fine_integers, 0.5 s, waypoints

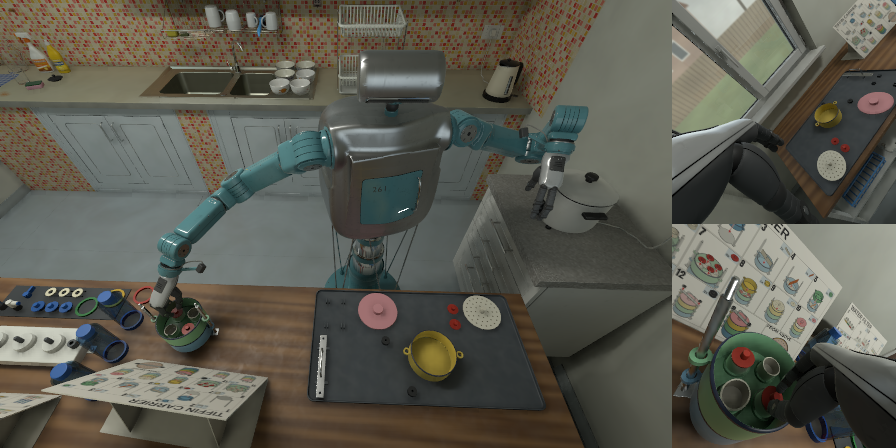R 229 -738 107, 3 -2 -100, 72 -69 4, 6, tips 15 32 124, 16 60 126, 7 45 63. L 319 340 401, 0 0 -100, -88 48 0, 96, tips 15 12 123, 21 -106 124, 4 -106 125. Base. Camera 779 -350 991, -65 17 -74, 25 97 0
22885,-73752,10671,28610,12181,349,581,1541,3184,12399,1591,6044,12564,658,4487,6259,31933,34019,40148,16047,-27004,-38,9600,1522,1199,12310,2118,-10567,12424,411,-10621,12529,0,0,0

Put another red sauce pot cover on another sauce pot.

21107,-73300,13782,28609,12181,349,701,1554,3178,12399,1590,6265,12567,658,4386,6659,31933,34016,40148,16047,-27005,-40,9600,1522,1199,12310,2118,-10567,12424,411,-10621,12529,-1,-3,0
